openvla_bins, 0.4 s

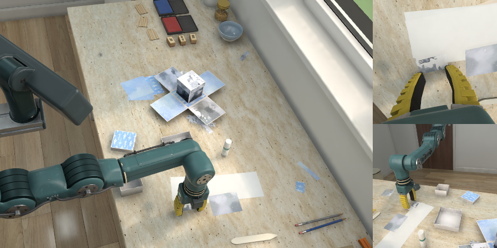R 7 263 1268, -11 62 78, 95 -16 26, 49. Camera 1168, 11 -61 -78

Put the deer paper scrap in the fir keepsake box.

128 133 134 128 128 128 133
